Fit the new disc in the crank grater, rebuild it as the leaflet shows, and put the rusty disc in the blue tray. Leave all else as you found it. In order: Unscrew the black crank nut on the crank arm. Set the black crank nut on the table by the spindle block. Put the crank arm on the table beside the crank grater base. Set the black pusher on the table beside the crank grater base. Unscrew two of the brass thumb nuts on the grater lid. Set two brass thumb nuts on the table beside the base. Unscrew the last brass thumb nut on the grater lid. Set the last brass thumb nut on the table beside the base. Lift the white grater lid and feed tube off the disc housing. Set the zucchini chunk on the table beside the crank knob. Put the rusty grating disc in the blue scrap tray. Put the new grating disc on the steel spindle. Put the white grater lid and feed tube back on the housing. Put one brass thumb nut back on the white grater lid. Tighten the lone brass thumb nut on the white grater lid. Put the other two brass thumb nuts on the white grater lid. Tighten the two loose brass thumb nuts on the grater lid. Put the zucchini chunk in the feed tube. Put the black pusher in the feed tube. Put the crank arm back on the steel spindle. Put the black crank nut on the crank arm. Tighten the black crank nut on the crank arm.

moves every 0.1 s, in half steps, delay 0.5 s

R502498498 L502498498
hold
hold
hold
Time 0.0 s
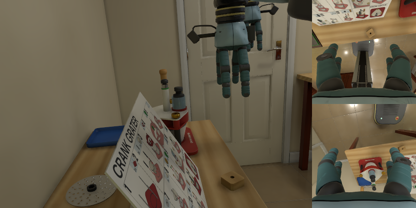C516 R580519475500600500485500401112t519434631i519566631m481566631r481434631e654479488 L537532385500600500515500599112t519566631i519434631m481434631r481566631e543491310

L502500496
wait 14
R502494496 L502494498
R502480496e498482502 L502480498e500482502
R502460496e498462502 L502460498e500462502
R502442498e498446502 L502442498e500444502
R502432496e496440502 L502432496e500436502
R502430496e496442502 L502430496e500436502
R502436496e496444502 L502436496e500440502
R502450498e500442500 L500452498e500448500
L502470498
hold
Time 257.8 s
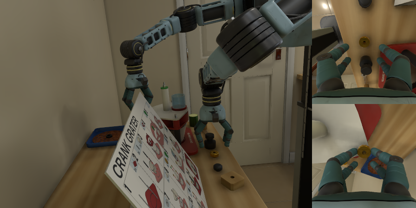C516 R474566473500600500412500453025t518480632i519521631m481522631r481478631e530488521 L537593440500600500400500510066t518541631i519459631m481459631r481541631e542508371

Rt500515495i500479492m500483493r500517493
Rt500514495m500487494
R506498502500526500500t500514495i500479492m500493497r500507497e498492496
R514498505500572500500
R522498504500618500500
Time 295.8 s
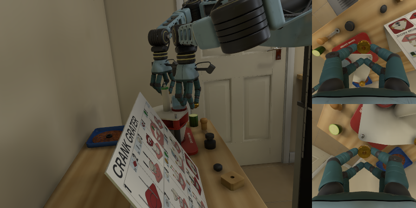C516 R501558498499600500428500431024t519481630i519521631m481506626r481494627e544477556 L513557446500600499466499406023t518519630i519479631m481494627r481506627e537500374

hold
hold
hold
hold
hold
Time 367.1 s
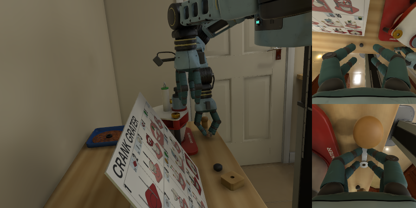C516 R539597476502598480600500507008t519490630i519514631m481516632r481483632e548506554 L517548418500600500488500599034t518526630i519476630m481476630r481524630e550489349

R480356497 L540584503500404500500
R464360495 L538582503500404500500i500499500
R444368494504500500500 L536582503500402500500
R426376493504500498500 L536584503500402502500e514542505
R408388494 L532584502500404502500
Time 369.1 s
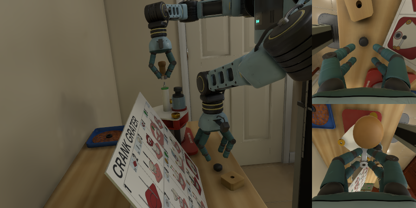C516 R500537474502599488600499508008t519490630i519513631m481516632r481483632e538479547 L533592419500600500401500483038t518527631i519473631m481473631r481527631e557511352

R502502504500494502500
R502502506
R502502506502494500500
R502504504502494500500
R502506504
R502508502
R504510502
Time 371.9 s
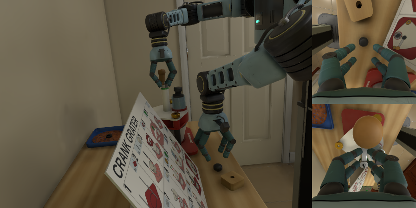C516 R500545475501599488599500513008t518489630i519514631m481516632r481483632e538482547 L533593419500600500401500483038t518527631i519473631m481473631r481527631e557512352

Rt500492500i500506500m500504499r500497499 L502508500
R504498500r500501500
R504496500
hold
hold
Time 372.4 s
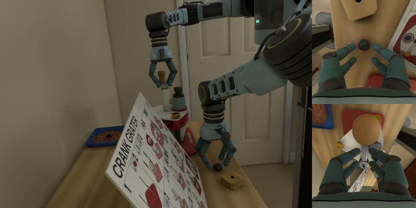C516 R500545475501599488599500512027t518479631i519522631m481524632r481474632e538482547 L534600419500600500401500483038t518527631i519473631m481473631r481527631e558514353

hold
Lt500493500i500506500m500506500r500494500
Lt500487500i500512500m500512500r500488500
Lt500491500i500509500m500509500r500491500
Lt500495498i500507498m500507498r500493498
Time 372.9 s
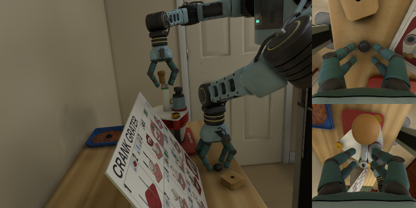C516 R500544475501599488599500513035t518474631i519526631m481526631r481474631e538482547 L534601419499600500401500483038t518527631i519473631m481473631r481527631e558515354

Lt500492496i500513495m500511496r500489495
Lt500488495i500520492m500517493r500483493
Lm500514494r500486494
Lt500487495i500521492m500509496r500490496
Lr500494497
Lt500487496
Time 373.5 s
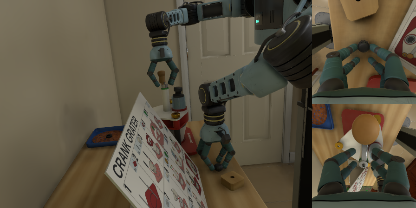C516 R500544475501599488599500513035t518474631i519526631m481526631r481474631e538482547 L534601419499600500401500483022t518519631i519480631m481484630r481516630e558515354

hold
hold
R502482502t500493500i500507500m500507500r500493500 L502480500500496500500
R502462506498500500500 L500460502500492500500
R501438512492500499500 L495430508500480500500
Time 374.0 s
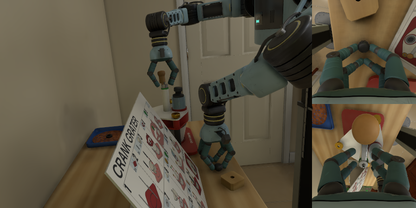C516 R500544475501599488599500513035t518474631i519526631m481526631r481474631e538482547 L534601419499600500401500483020t518517630i519481631m481494626r481506626e558515354

R501422520484502499500 L491408515500468500500
R499416540474502498500 L482392527500458498500
R498416564464504497500 L475386536500452498500
R496432590458504497500 L467386546500448498500
R494456608456506495500 L462388553498448500500e451480537
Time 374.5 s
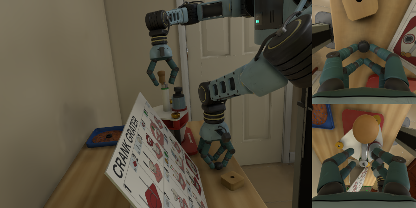C516 R500541475501599488599500512046t518469631i519531631m481531631r481469631e538481548 L533598419499600500402500481020t518518631i519481631m481494626r481506626e558513352

R494488610458504495500 L460392559498448500500
R495512598462504495500 L455394563500448500500
R497526570470504498500 L451398565500448498500
R499530542480502499500 L449402567500446498500
R501522520488502499500 L449406569500448500500
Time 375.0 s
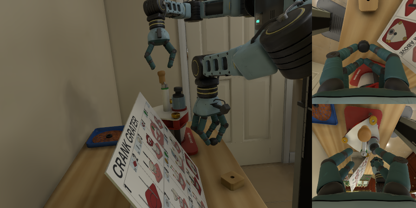C516 R499526485502595468599501510049t518468631i519532631m481533631r481467631e549480563 L529577425500600501412500453020t518517631i519481631m481494626r481506626e553509354

L449410571500448500500
L447412574502448500500
L445414576502448500500
L442418580502448500500
L440424582500448502500
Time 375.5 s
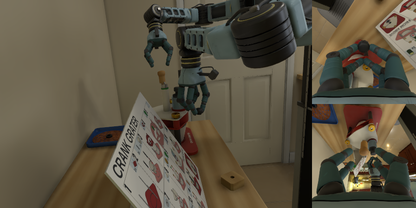C516 R498529501503585448600501508049t518468631i519532631m481533631r481467631e560484572 L519557438500600500434500425020t518517631i519481631m481494626r481506626e542505367

L438434584500448502500
L438446584500450502500
L445472574500456502500
L456498559502462502500
L473522536502474502500
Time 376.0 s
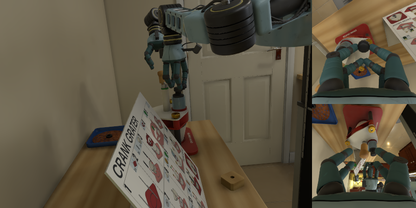C516 R498530501503584446600501507049t518468631i519532631m481533631r481467631e561485572 L508540453501600500464501407020t518517631i519481631m481494626r481506626e534499385

L487536517502484502500
L496530504
L500518498
hold
R502500498 L502502498
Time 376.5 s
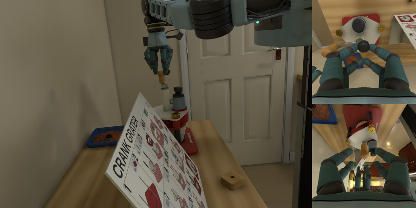C516 R498530502503584446600501507049t518468631i519532631m481533631r481467631e561485572 L497533468501600500495500400020t518517631i519481631m481494626r481506626e532493403

hold
hold
hold
hold
hold
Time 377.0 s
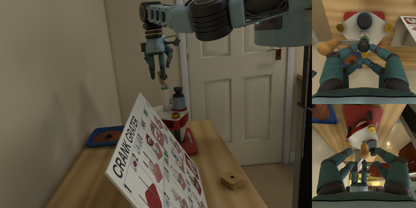C516 R498530501503584446600501507049t518468631i519532631m481533631r481467631e561485572 L495537470501600500499500400020t518517631i519481631m481494626r481506626e532494404

R504498496 L502498496
R504498494 L502498494
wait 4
R503512490t500503500i500497500m500496500r500504500
R503526480502500498500t500505500i500492499m500492499r500508499e487502491
R504540472t500503500i500497500m500497500r500503500e485508489
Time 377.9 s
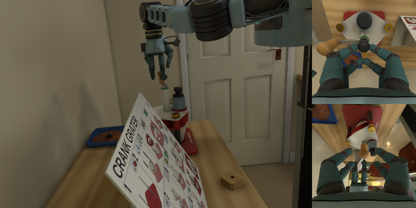C516 R498530501503584446600501507049t518468631i519532631m481533631r481467631e561485572 L495537470500600500499500400020t518517631i519481631m481494626r481506626e532494403

R504542472t500507499i500488498m500489498r500511498e485508489
R504536476t500500501i500501500m500501500r500499500
R503526482
R505514488t500497501
hold
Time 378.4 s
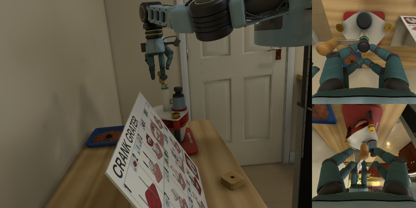C516 R498533499504585447600500507040t518471631i519528631m481528631r481472631e559485571 L495537470500600500499500400020t518517631i519481631m481494626r481506626e532494403

hold
R502500496
hold
hold
Rt500506499i500495500m500496500r500505500
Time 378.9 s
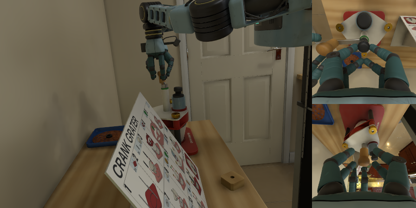C516 R498538496504585447600500507041t518471632i519528631m481528631r481472631e558487570 L495537470500600500499500400020t518517631i519481631m481494626r481506626e532494403

hold
Rt500506499m500496500
Rt500505500i500496500m500496500r500504500
Ri500496500m500496500r500504500
Rm500496500
Rt500503499i500495499m500495499r500505499
Rt500507498i500489497m500489497r500512497
